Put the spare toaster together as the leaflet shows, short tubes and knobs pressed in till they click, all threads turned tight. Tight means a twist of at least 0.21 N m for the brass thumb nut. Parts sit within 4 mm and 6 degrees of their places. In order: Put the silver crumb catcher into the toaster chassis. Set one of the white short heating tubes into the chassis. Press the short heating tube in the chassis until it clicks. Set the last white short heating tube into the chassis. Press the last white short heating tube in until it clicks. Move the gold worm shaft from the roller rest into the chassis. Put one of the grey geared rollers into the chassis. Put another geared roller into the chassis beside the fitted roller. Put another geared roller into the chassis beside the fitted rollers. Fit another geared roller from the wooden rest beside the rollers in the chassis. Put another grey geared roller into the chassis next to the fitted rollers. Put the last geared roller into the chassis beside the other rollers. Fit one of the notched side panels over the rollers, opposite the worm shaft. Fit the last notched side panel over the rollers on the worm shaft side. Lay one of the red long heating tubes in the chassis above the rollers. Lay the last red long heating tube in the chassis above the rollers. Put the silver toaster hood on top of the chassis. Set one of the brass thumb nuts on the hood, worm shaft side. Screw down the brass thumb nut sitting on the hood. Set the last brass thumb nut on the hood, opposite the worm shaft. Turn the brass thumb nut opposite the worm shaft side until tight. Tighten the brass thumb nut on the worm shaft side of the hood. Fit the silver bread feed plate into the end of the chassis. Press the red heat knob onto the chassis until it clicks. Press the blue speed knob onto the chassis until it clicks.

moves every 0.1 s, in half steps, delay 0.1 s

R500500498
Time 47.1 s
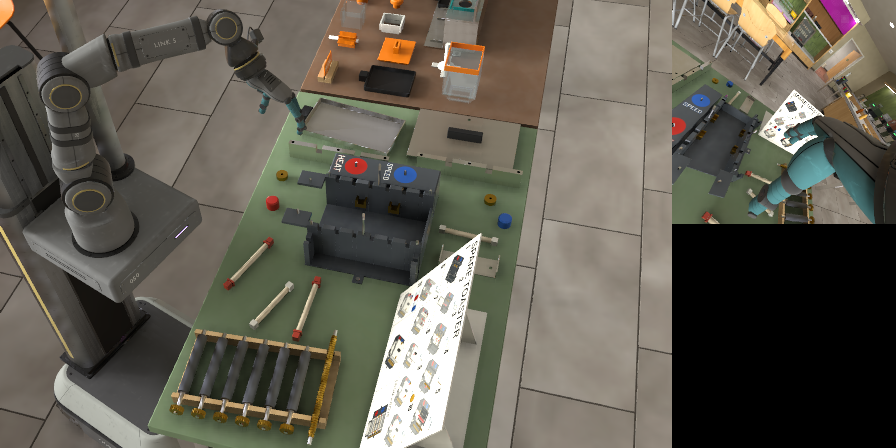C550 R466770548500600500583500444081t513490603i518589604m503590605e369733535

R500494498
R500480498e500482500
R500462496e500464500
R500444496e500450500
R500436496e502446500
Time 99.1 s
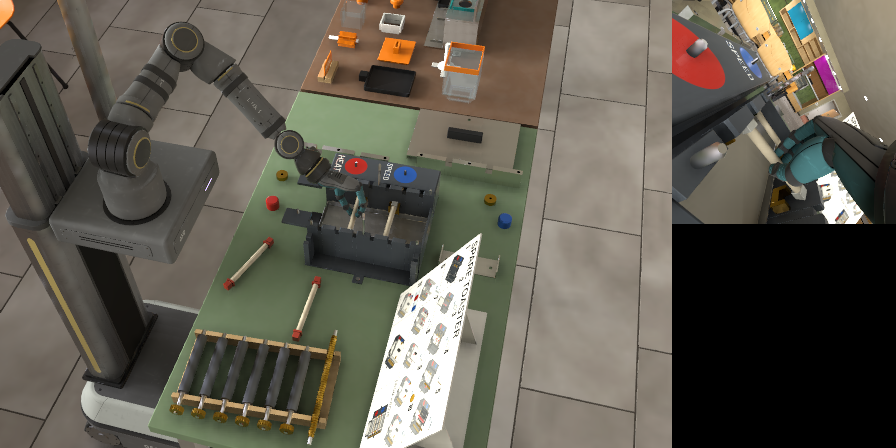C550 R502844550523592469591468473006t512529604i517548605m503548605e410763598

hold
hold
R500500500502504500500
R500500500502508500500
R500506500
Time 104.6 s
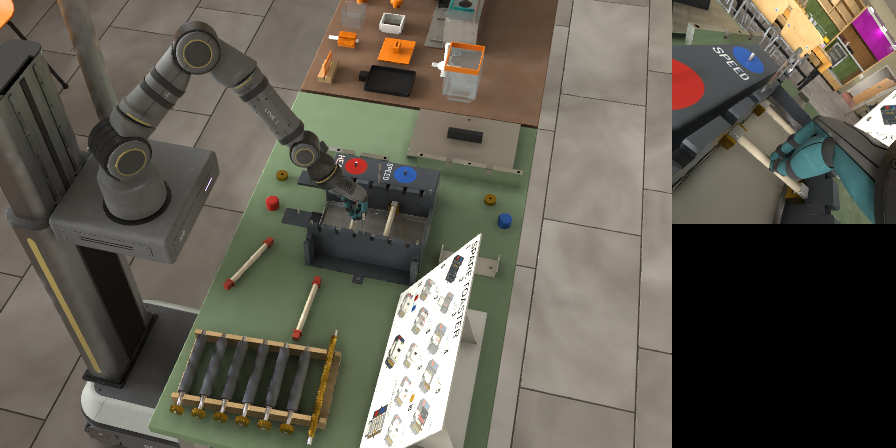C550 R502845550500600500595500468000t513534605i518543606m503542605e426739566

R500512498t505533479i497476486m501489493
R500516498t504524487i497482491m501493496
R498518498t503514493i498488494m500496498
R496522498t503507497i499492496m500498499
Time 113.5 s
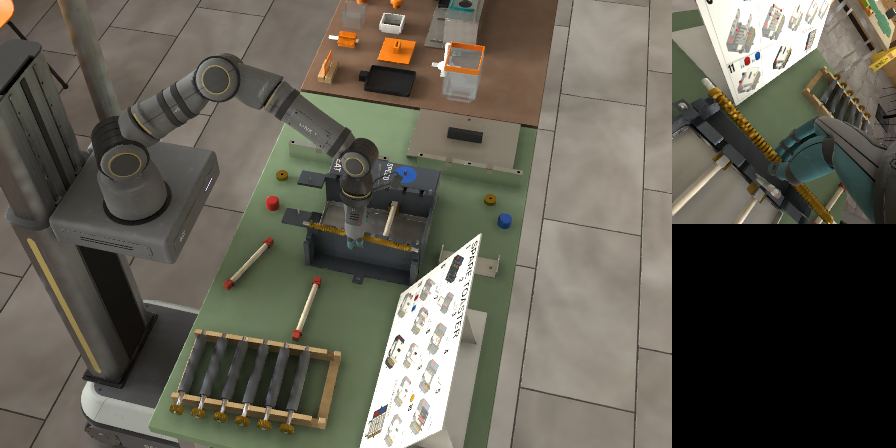C550 R505833522507592539475540412009t513529605i517551605m504550606e438749555

hold
hold
hold
hold
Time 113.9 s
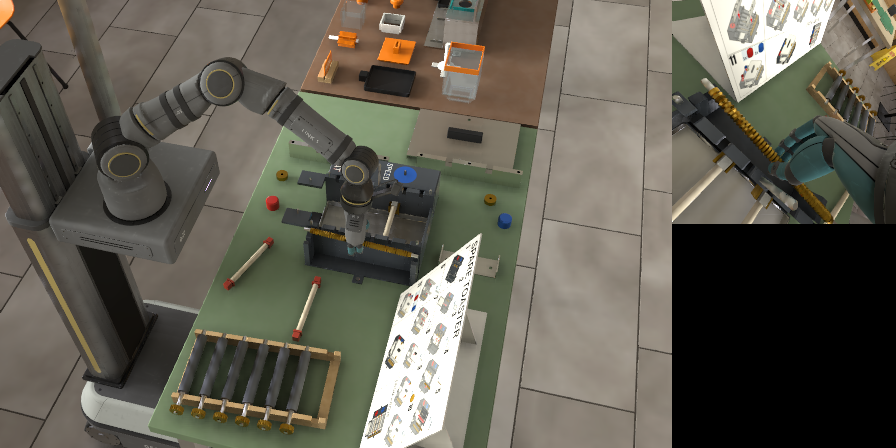C550 R505837522507592539475540412009t513529605i517551605m504550606e439751555

R500498498502500500500
R500496496504496502500
R498496494506492506500
R498500494
R498506496
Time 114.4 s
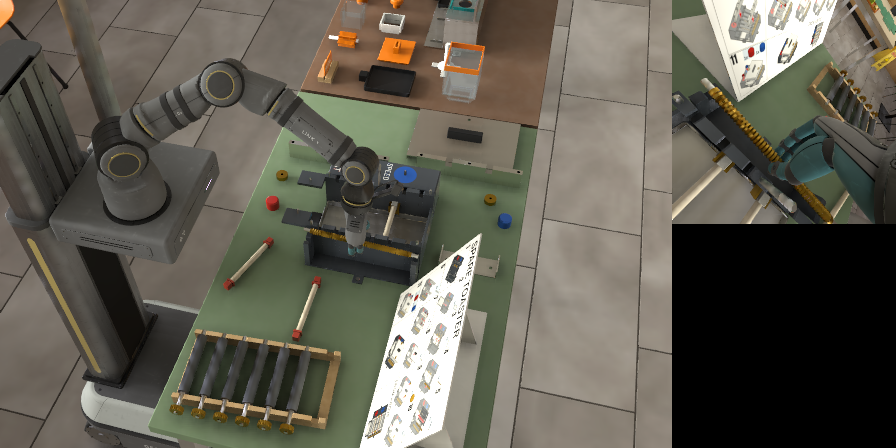C550 R504837521505591541476541412009t513529605i517551605m504550606e440751554

R500510498502498502500
R500514498
R500514498500500502500
R500514498
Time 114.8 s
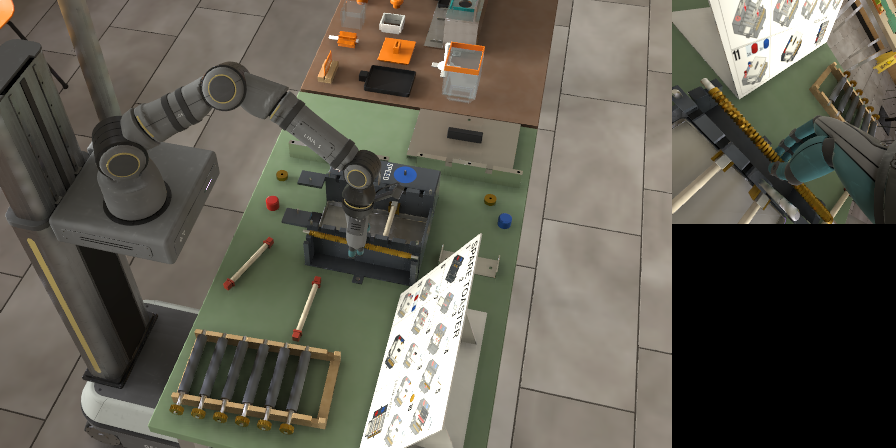C550 R504839521503591542477542412009t513529605i517551605m504550606e441753553

R502512498
R504510498m500492496
R504510498
R502512498
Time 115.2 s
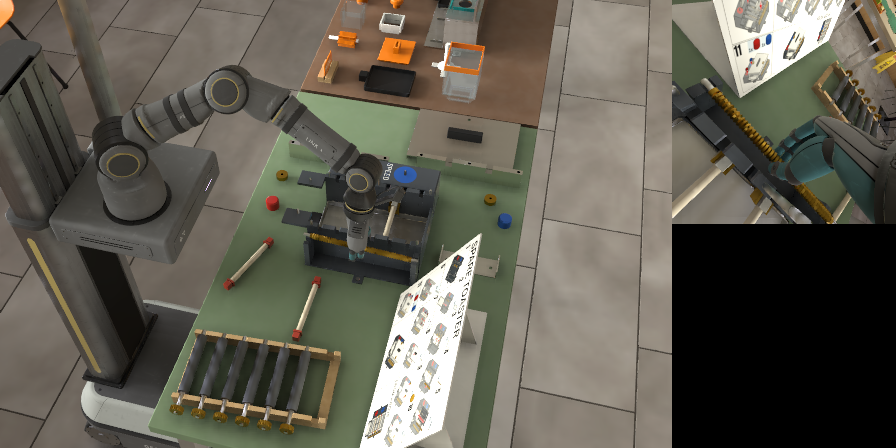C550 R505841521502591542476541412009t513529605i517551605m503550606e441755553

R500512498500500498500
R498512498498500494500
R498512498498500492500
R496508500498500492500
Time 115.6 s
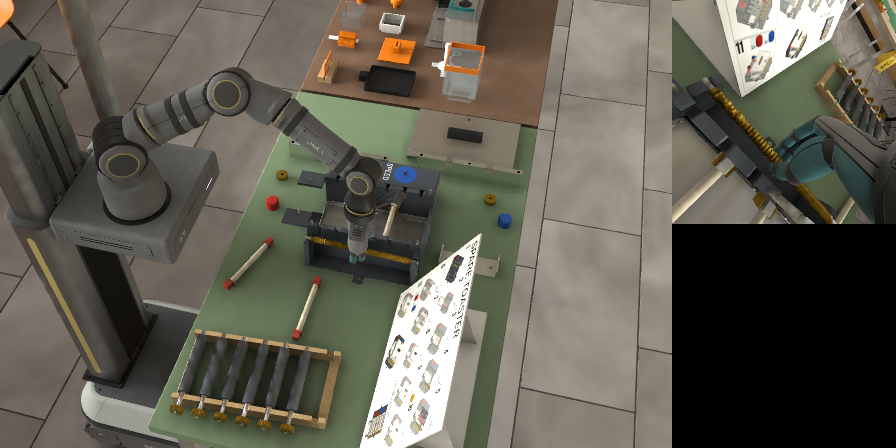C550 R505844521503591542477541412009t512529605i517550605m503550606e442756553

hold
hold
hold
R500498498
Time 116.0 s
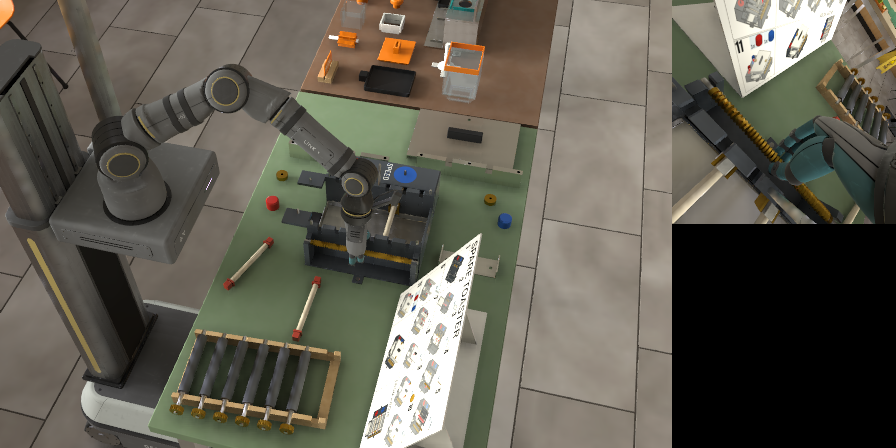C550 R505845521506591541478541412009t512529605i517550605m503550606e441754554

hold
R500500498t500510497i500494498m500495498
Rt500502500i500499500m500499500
Rt500499500i500501500m500501500
Rt500499500i500502500m500502500
Rt500499500i500502500m500502500
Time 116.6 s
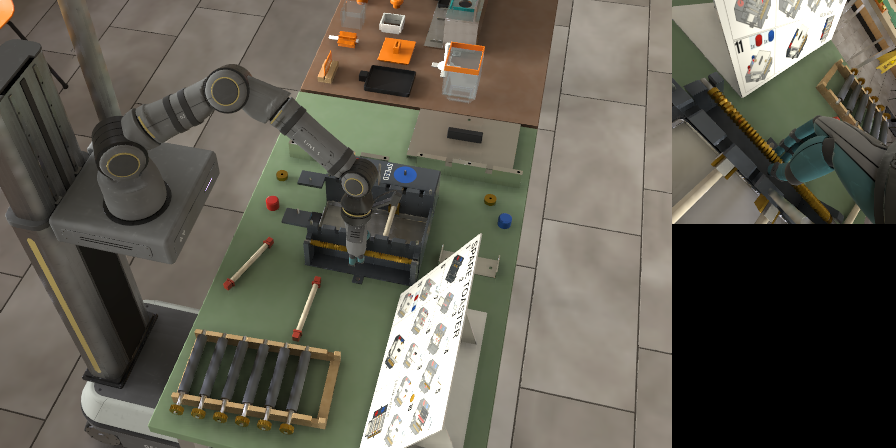C550 R505845521506591541478541412011t512528605i517551606m503551606e441755554

Rt500498500i500503500m500503500
Rt500497500i500503500m500503500
Ri500501500m500503500
Rm500501499
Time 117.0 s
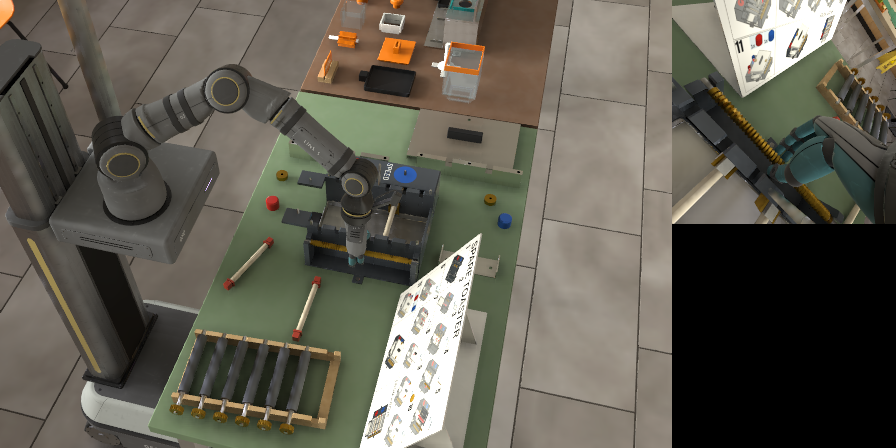C550 R505845521506591541478541412016t512526605i517554605m503554606e441755554

hold
Rm501499499
hold
R500492496
R498472490
R496456482500498500500t501497499i500503500m500503500
R494450478500494500500t501493499i500507500m500507500
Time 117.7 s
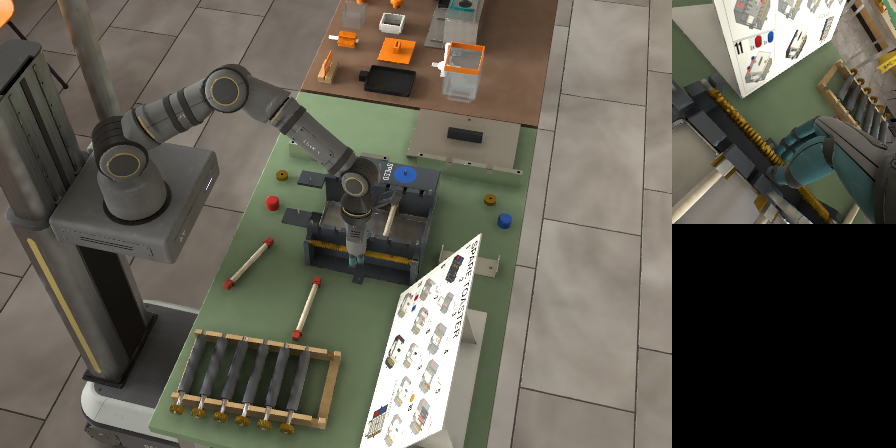C550 R505844521506591541478541412018t512524605i517554605m504555605e441754554

R489458468498486500500
R481478448496470500500t500495500
R469498421494452500500
R456512391492432500500
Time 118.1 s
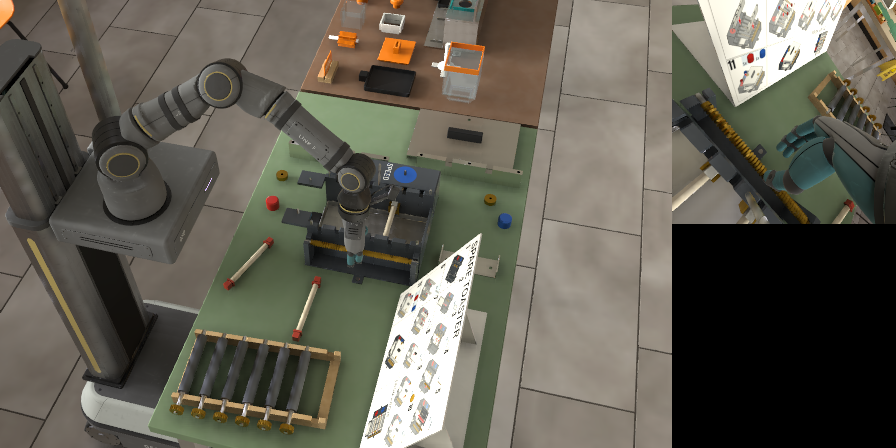C550 R503837516503591540485541410031t513518604i517561605m504561605e439749552

R444520369490416498500
R437522353488406496500
R435524349486402494500
R433524347488400492500
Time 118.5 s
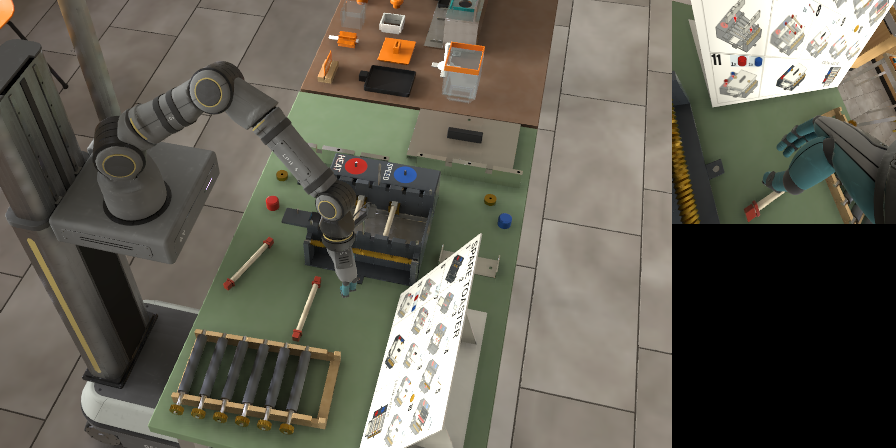C550 R493840493486594533531535412032t513517604i517561605m504562605e436743537

R431524347488400490500
R431524345490400488500
R433522349492404488500
R439518359494412488500
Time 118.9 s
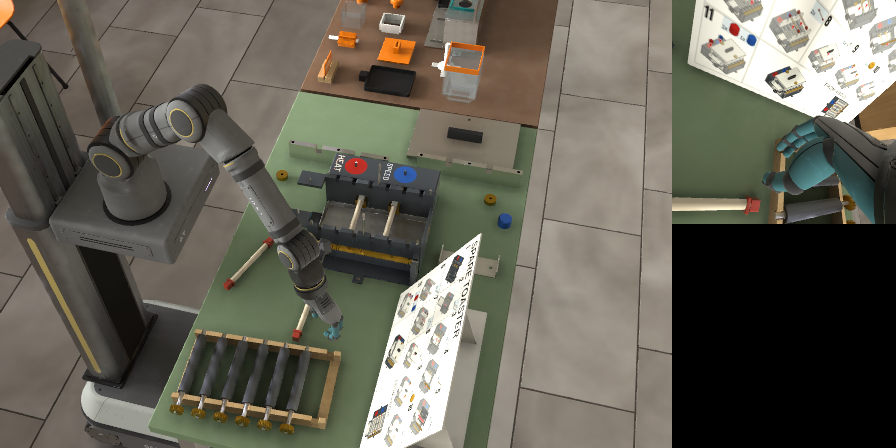C550 R483844471477596519571529436032t513517604i517561605m504562605e429741518

R446514379496424488500
R458510407496442488500
R469506435498462492500
R483502464498478496500
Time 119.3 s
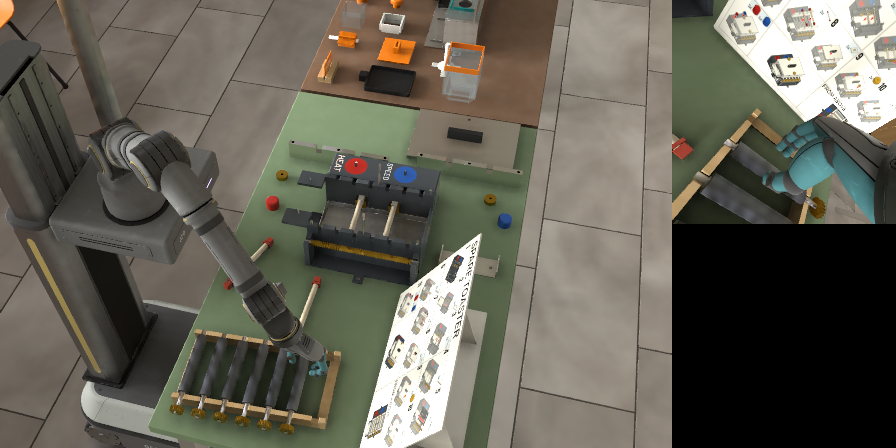C550 R474847450478597506593523473032t513517604i517561605m504562605e415747495

R492500484500490498500
hold
hold
hold
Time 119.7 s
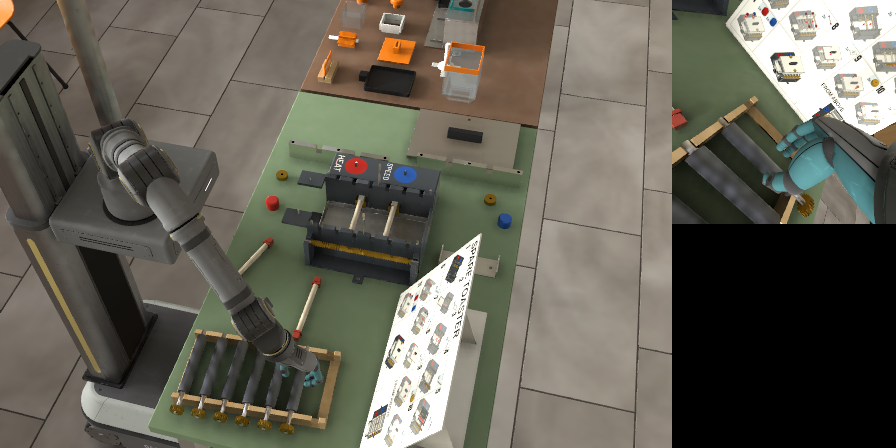C550 R472848446479598504596521482032t513517604i517561605m504562605e412750491

hold
hold
hold
R502500502
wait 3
R498518500
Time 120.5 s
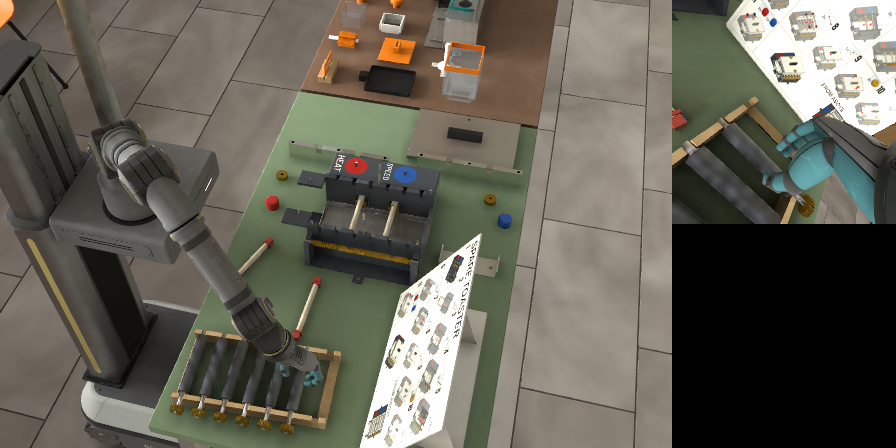C550 R472848446479598504596521482032t513517604i517561605m504562605e412750491

R496536498
R496548498
R498546498
R498532500
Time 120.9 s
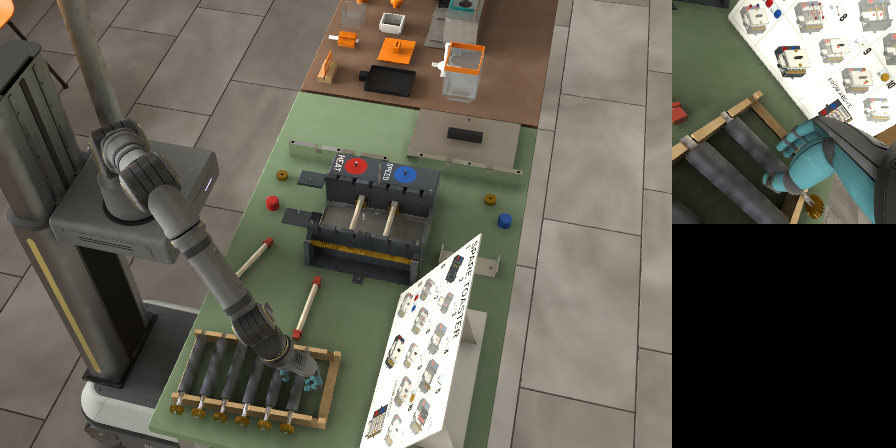C550 R472853446479598504596521482032t513517604i517561605m504562605e412753490

R500518500
hold
Rt500503500i500497500m500497500
Rt500505500i500495500m500495500
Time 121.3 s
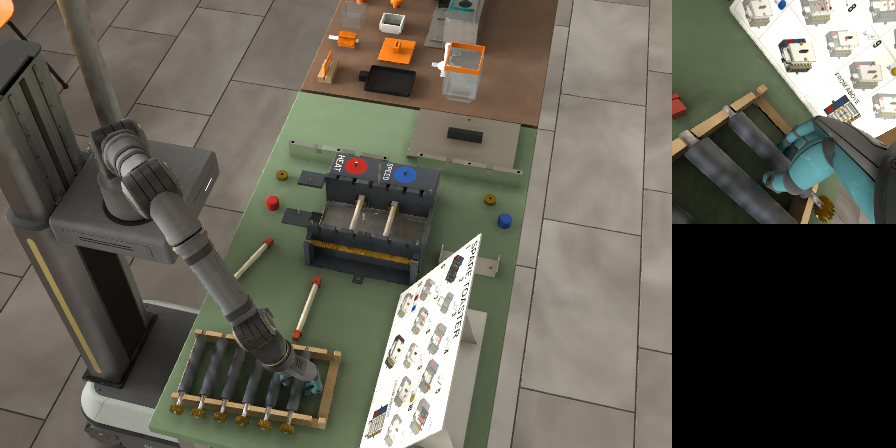C550 R472857446479598504596521482032t513517604i517561605m504562605e413755488

Rt500505500i500495500m500495500
Rt500505500i500494500m500495500
Rt500504500i500494500m500495500
Rt500504500i500498500m500495500
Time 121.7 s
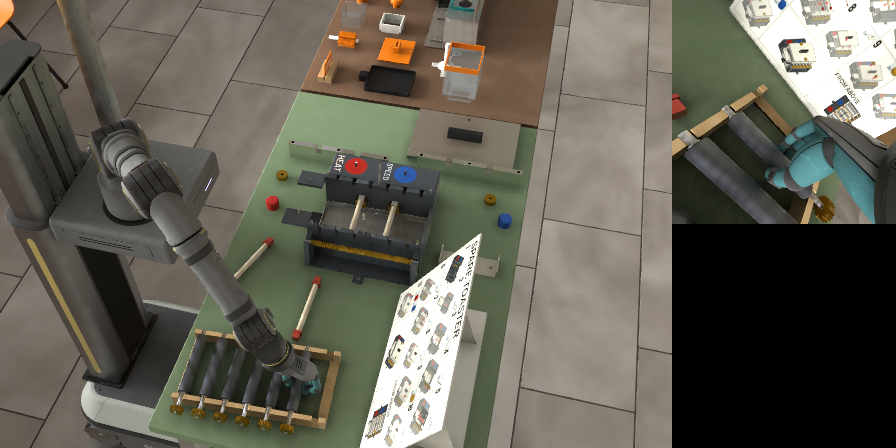C550 R472857446480598504596521482021t513522604i517556606m504556605e413755488

Rt500499500i500498500m500499500
Rt500505498i500494498m500498498
Rt501512497i500490497m500496498
Rt501516495i500488496m500494498
hold
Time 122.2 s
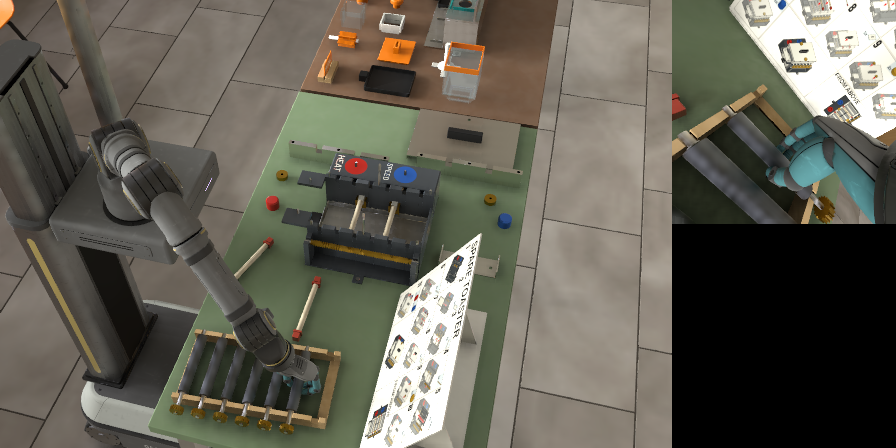C550 R472857446479598504596521482018t513524604i518554606m504555605e413755488

Ri499488496m500494498
hold
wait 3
R498496500
hold
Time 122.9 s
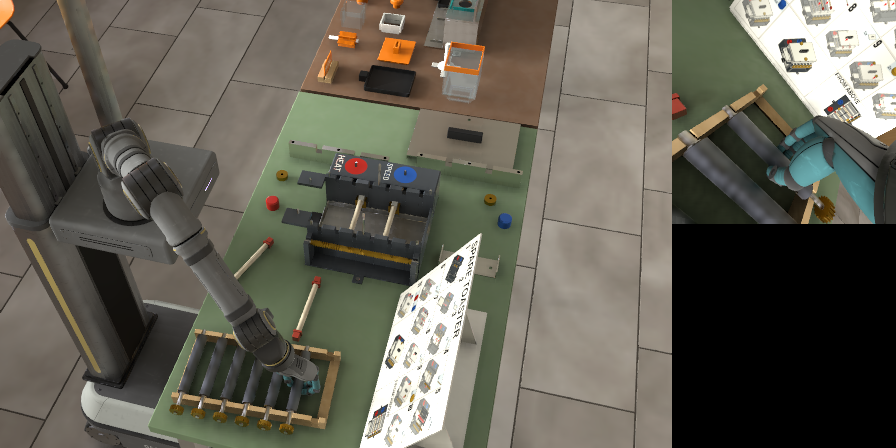C550 R472857446479598504596521482017t513525604i517554606m503554605e413755488

hold
hold
hold
R500478500
R500454500
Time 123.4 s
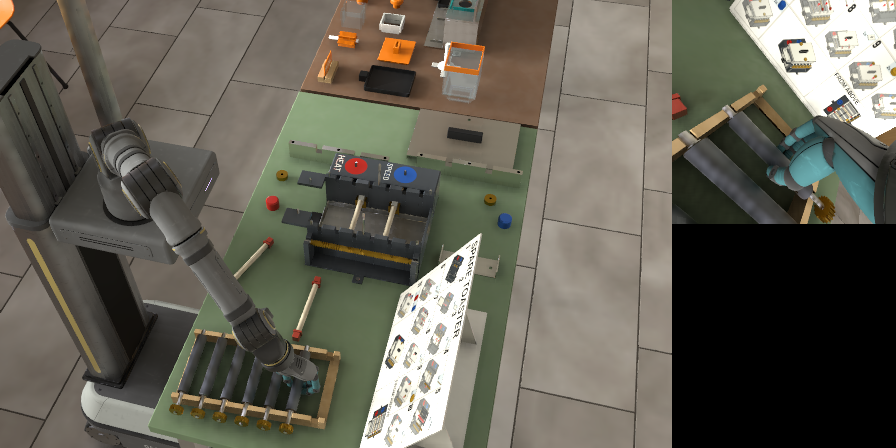C550 R472856446479598504596521482017t513525604i517554606m503554605e413755488

R502416502
R504388506
R516374522
R529380543500502498500
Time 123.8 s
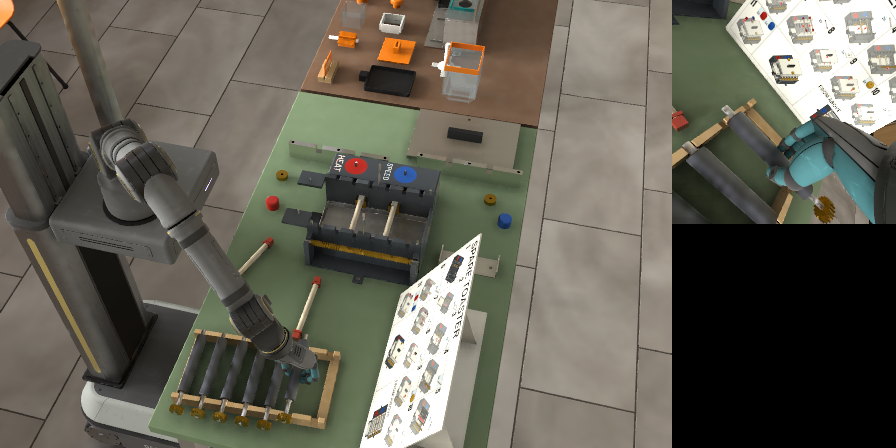C550 R472843446480598503596521481017t513524604i517553605m503554605e411748491

R551408573498502496500
R568438601498502494500
R582466622496502492500
R590484632496504492500
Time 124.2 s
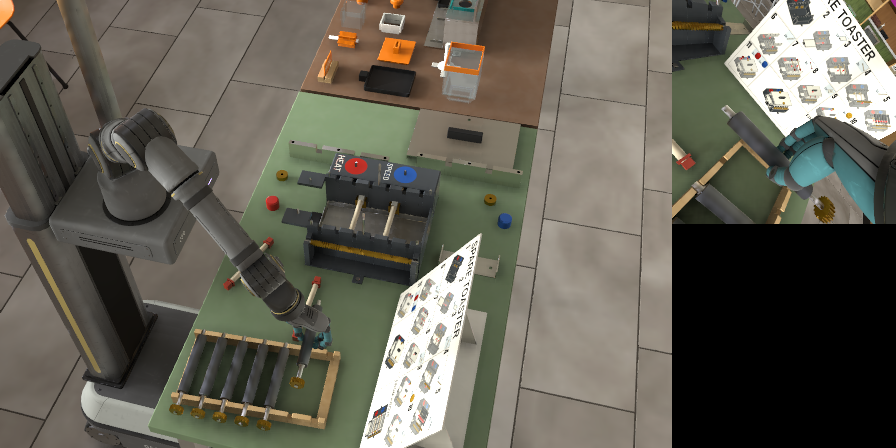C550 R480828458482598502596518480017t513524604i517553605m503554605e411738501

R592492636496504492500
R594496638496502492500
R593498640496502492500
R593500640496502492500
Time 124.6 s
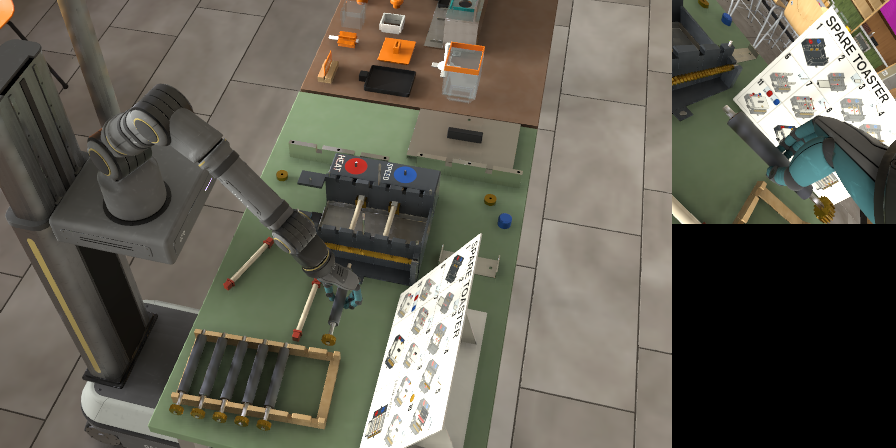C550 R496827480486599500597513478017t513524604i517553605m503554605e418734512

R593498640496502490500
R593498640496502490500
R593498640496502490500
R595498640496504492500
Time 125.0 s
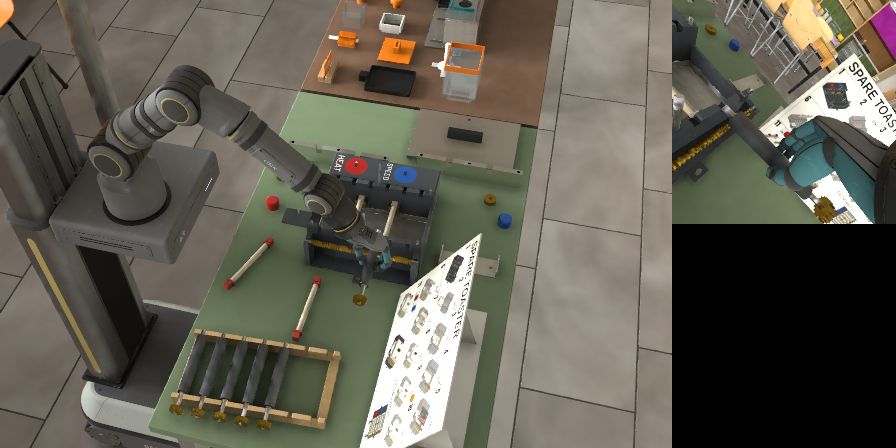C550 R511827503491600498597508477017t513524604i517553605m503554605e427735526

R595498640496504492500
R594498638496502492500
R582502626496502492500
R568510605496502492500
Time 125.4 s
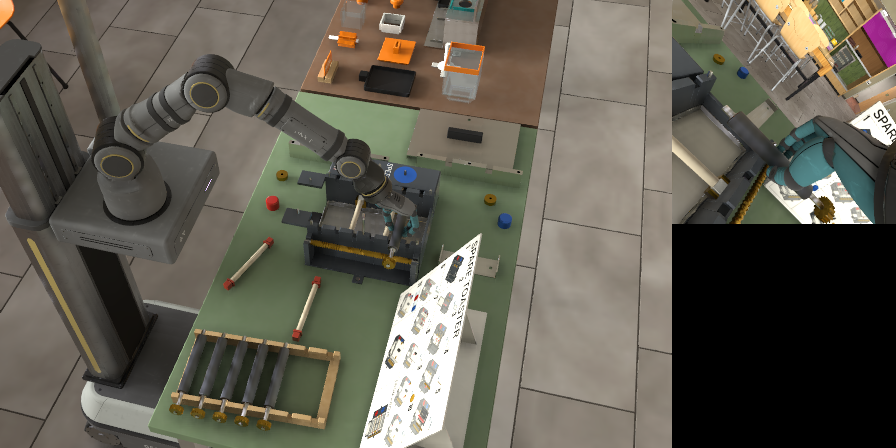C550 R529827528496600496597503474017t513524604i517553605m503554605e436744545

R547522573
R529530543498500496500
R514524520
R504514506
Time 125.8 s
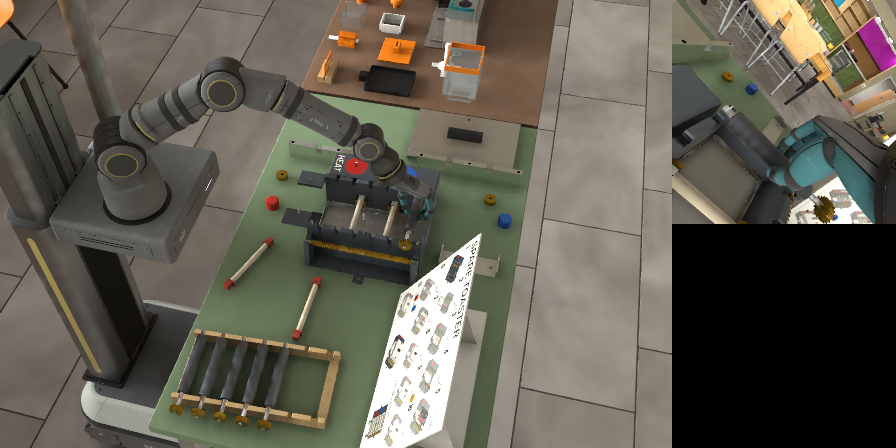C550 R535831537498600495596501474017t513524604i517553605m503554605e439750551

hold
hold
hold
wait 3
R500498496
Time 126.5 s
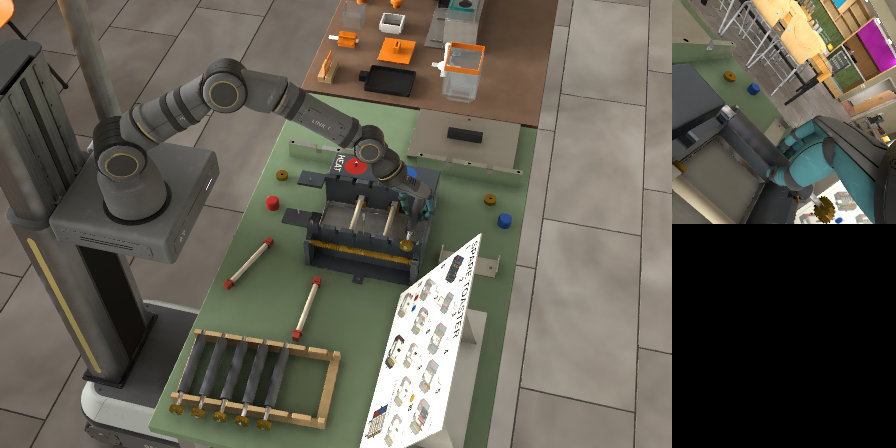C550 R535832538498600495597500474017t513524604i517553605m503554605e440751552

hold
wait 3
R498502500498500500500
R496506500496500500500
R496512500
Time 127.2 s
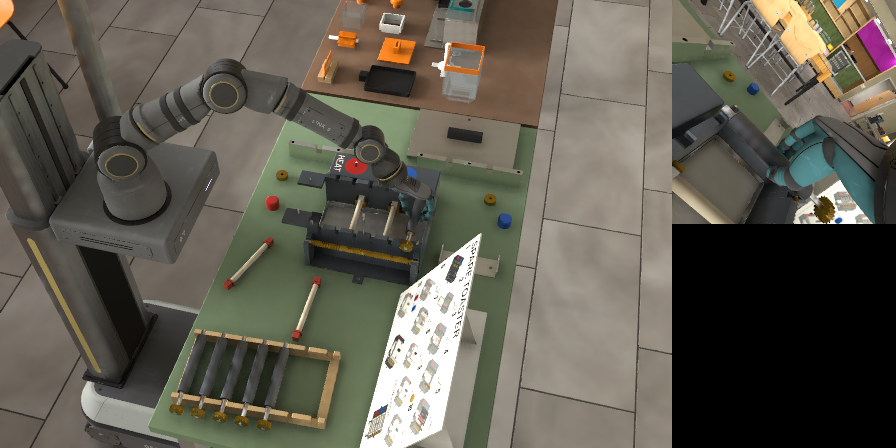C550 R536832537498600494597500474017t513524604i517553605m503554605e440751552

R496512500496500500500
R498514500496500500500
R498514500
R498514500
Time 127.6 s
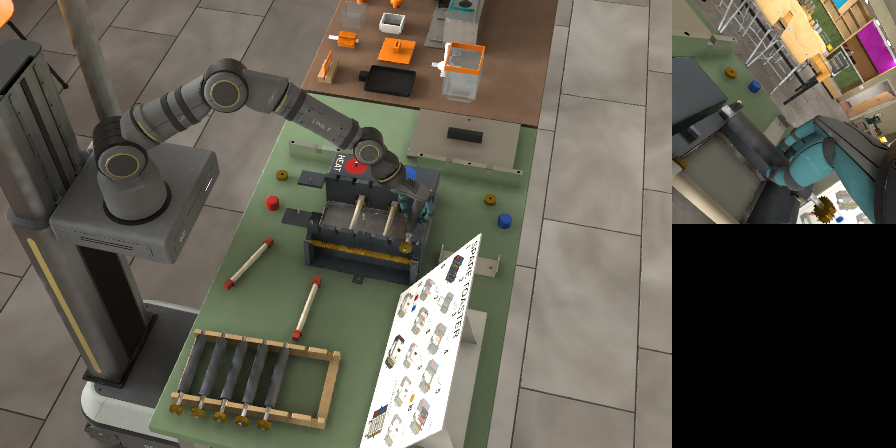C550 R535835538498600492597500474017t513524604i517553605m503554605e440752553

R500512502
R500510504
R502510504502500500500
R500510500506500500500
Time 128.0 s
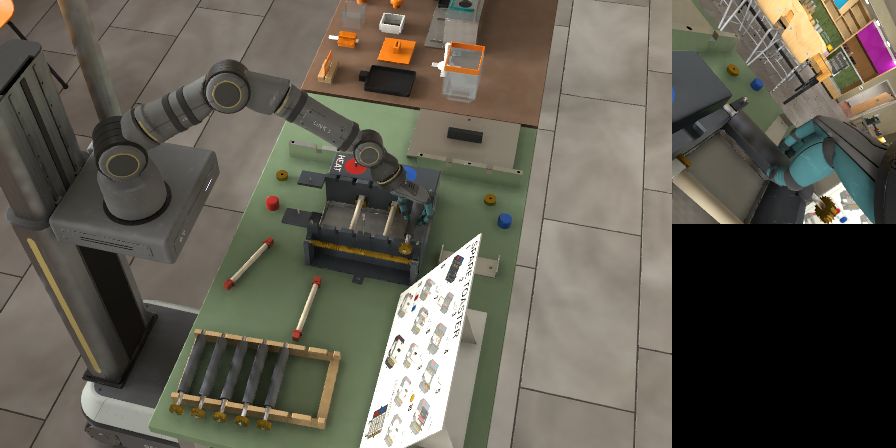C550 R535837538498600491597500474016t513525604i517553605m503553605e441754554

R498512496510500498500
R498512494512500496500
R498508496510500496500
hold
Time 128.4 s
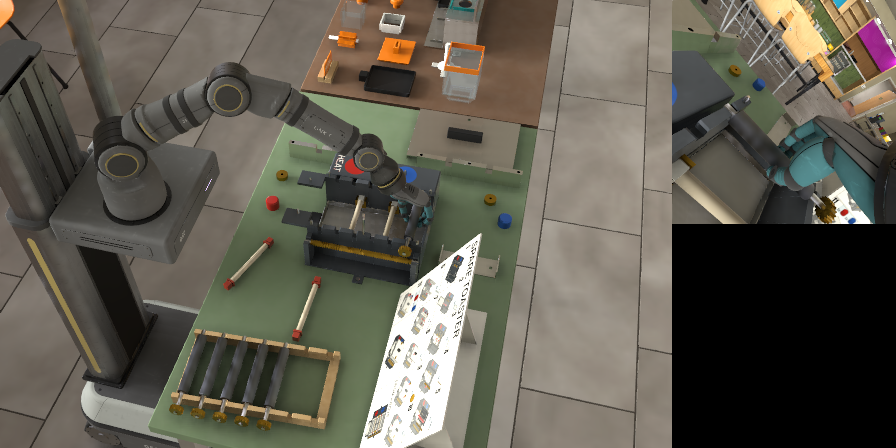C550 R535839538499600496597500474016t513525604i517553605m503553605e441754551

hold
hold
Rt501512497i500491497m500496498
Rt501504499i500497499m500498499
